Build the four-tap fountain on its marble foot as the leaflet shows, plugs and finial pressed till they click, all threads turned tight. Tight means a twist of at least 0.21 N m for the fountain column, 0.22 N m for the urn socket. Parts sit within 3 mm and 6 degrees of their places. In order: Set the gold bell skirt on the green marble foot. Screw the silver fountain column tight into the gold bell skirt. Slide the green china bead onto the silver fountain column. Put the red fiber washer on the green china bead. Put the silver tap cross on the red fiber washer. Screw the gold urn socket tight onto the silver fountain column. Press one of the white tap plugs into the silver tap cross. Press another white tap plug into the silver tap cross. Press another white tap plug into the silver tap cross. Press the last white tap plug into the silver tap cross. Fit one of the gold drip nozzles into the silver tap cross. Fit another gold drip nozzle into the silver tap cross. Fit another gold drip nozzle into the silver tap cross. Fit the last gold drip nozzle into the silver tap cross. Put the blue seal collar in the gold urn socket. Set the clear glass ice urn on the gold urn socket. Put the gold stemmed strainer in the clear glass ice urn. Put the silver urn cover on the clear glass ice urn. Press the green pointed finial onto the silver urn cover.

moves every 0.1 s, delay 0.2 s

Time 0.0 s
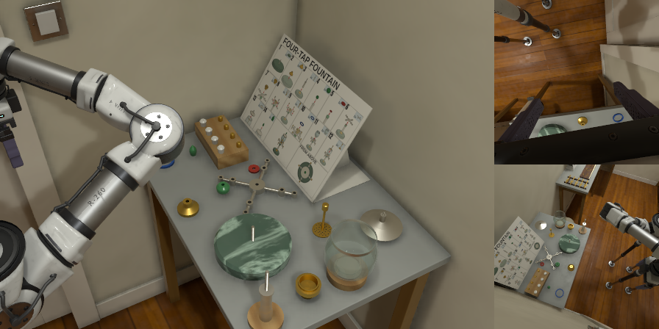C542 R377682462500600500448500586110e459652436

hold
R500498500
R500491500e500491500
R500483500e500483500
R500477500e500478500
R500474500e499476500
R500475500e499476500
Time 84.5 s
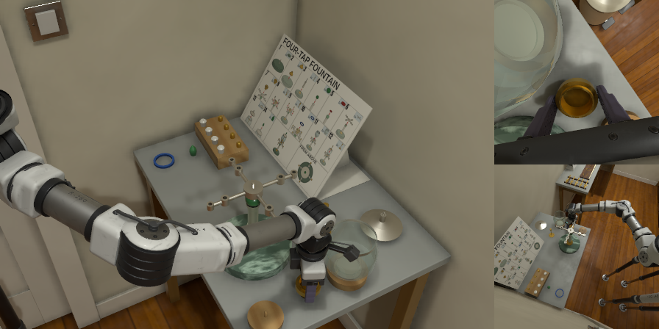C542 R532762433501600501502501400058e458673389

hold
R500500500500500500496
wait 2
R500490501500498500500
R500478501500495500500
R500464500500488500500
R500454499500481501500e496480493
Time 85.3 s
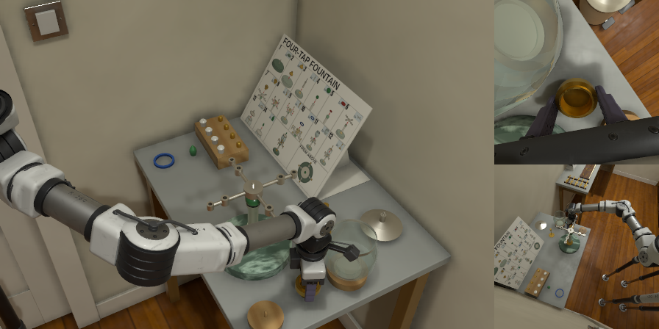C542 R531760434501600501503501400057e458673389

R500445499500472501500
R500441500500466501500
R498438503500461500500
R494439505500459500500
R486442511500457500500
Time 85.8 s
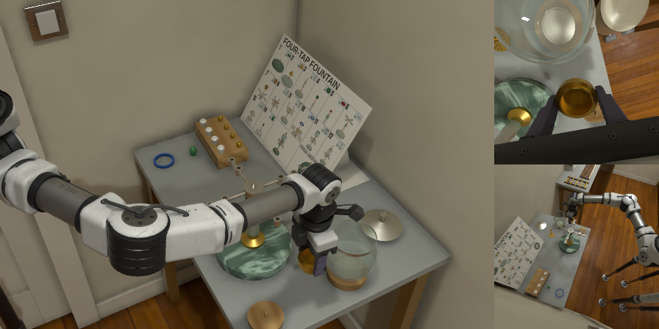C542 R531735434500600501543501410057e456660385

R478447517500457501500
R469458525499458501500
R461468531500461500500
R458480533500466500500
R459490531500472501500
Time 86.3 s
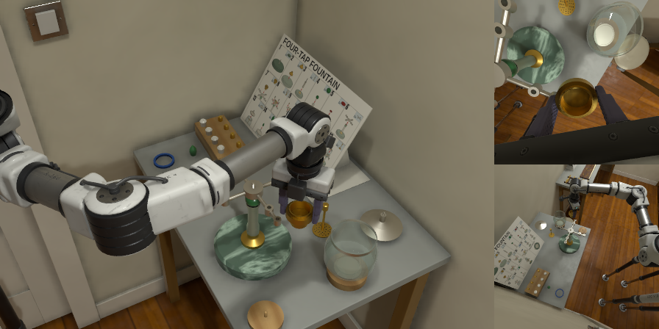C542 R522706441500600500595500467057e452646383

R466497527500480501500
R475500521500487501500
R487501512
hold
R499500500501500500500
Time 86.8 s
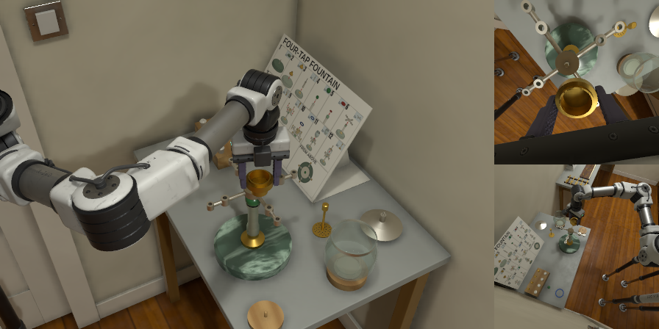C542 R503701456500600499599500514057e451642382

hold
hold
R499500510
R498501520
R498504521
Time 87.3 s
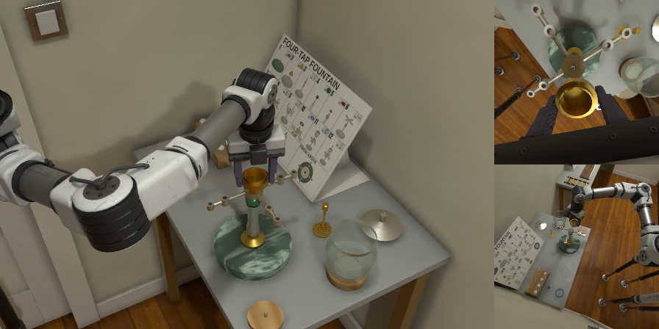C542 R501701457500600500599500515057e450643382

R498507516
R499508508
R500508503
R500507500
R500506500
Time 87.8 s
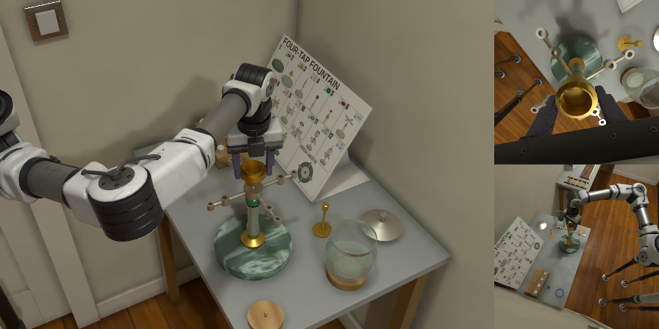C542 R500704465500600500599500515057e455643387

hold
R500501500
hold
hold
R500500500500524500500
R500500500500548500500
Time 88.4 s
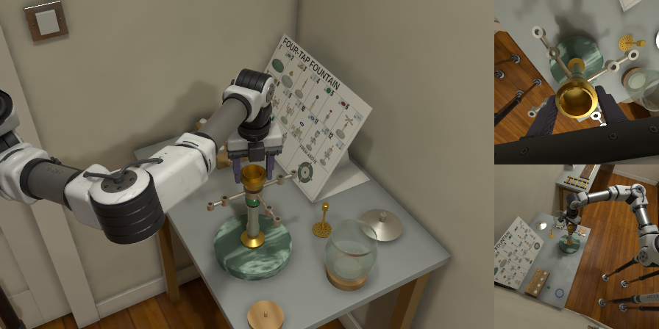C542 R501706465500600500599500515057e455645387

R500500500500556499500
R501500500500557499500
R501500500500557499500
R501500500500557499500
R501500500500557499500
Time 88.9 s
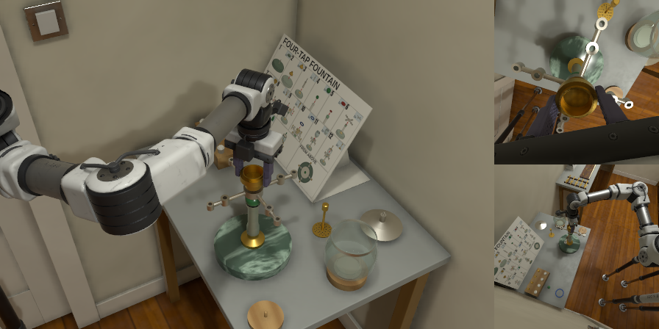C542 R500706465500600500581500442057e454640388

R501500499500558499500e500500500
R501500499500558500500
R501500499500557500500e500498501
R501500499500557500500e501503500
R501500499500558499500
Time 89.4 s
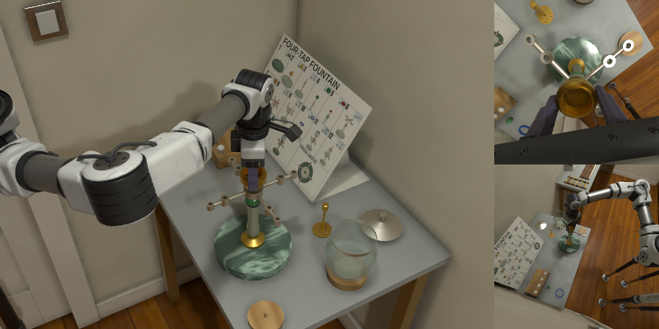C542 R500706465500600500488500401057e453637389

R500500499500558499500e499498500
R500500498500558500500e501504499
R500500498500557500500
R500500498500553500500
R500500498499534500500
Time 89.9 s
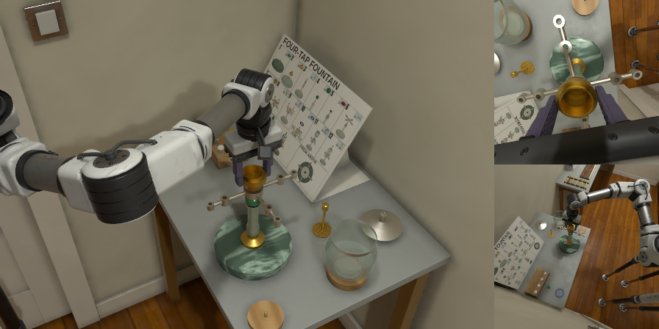C542 R500706465500600500407500463057e453637389

R500499498499513500500
hold
hold
R500499500500500500500
hold
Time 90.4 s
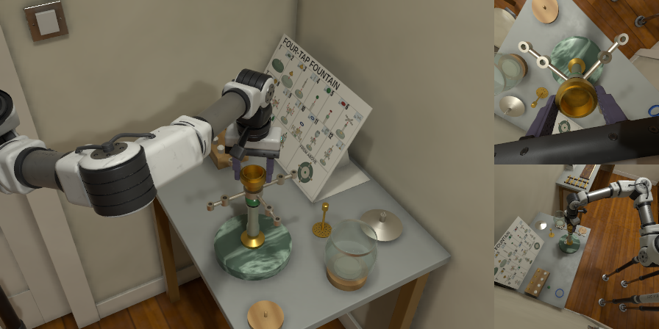C542 R500707465500600501401500515057e453634389

hold
hold
R500500499500500500510
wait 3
R500500500500498500500
R500500500499480500500
R500500499499458500500
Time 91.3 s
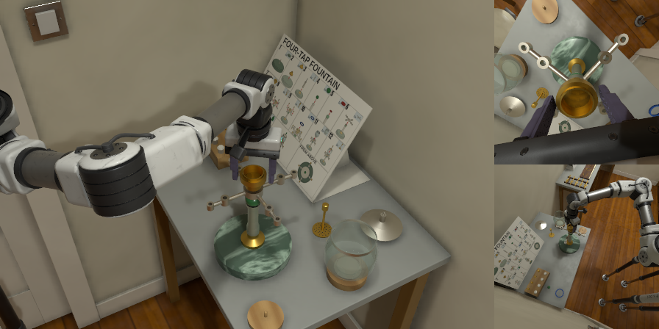C542 R501707465500600501401500515067e453634389

R499500499500446500500
R499501499500444500500
R500500500500443500500
R500500500500443500500
R501500500500443500500e503515497
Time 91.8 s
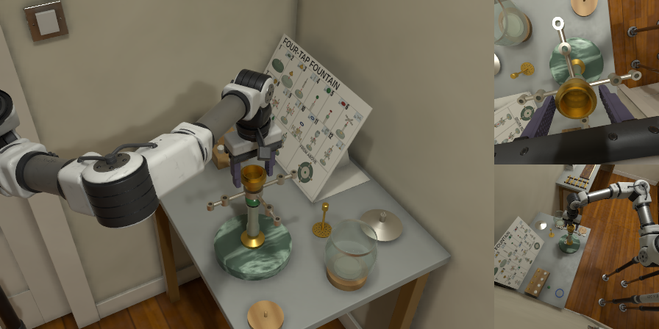C542 R500707464500600500416500445067e453638388

R500501500500443500500
R500500501500444500500
R500500500499444500500
R500500500500443500500
R500500500500443500500
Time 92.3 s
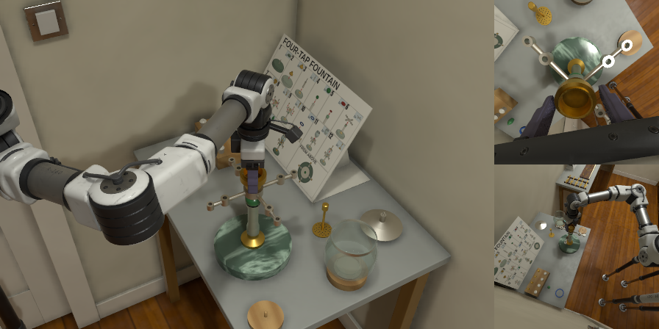C542 R500707465500600500507500400067e455645387

R500500500500443500500
R500500500500443500500
R500500500500444500500e502511500
R500501500499444500500
R500501500499443500500
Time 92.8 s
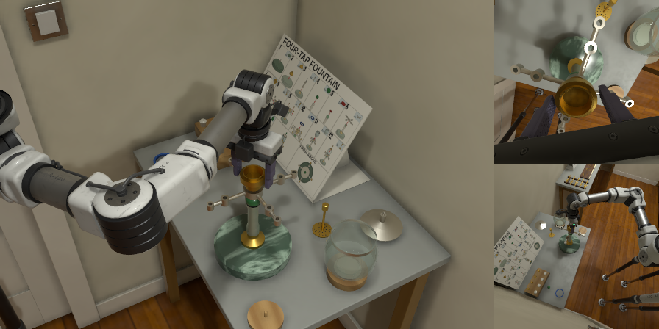C542 R500706465500600500591500458067e455650386

R500500500500443501500
R500500500500443501500
R500500500500443500500
R500500500500444500500
R500500500500444500500
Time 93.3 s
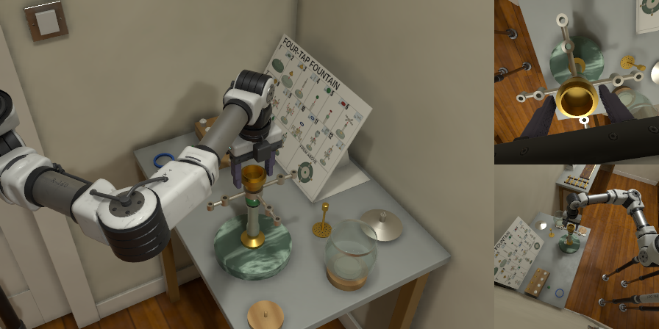C542 R501707465500600500581500558067e456654386

R500500501500443500500e501509500
R500500500500443500500
R500500500499443500500
R500500500499445500496
R500500501500462501500
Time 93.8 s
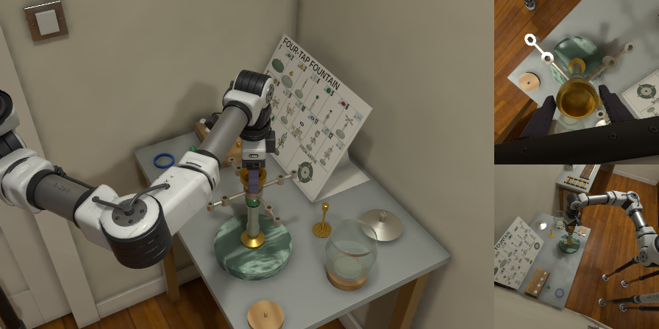C542 R501707465500600500489500599067e457658386

hold
R500500500500497500500
hold
R500500500500500500496
hold
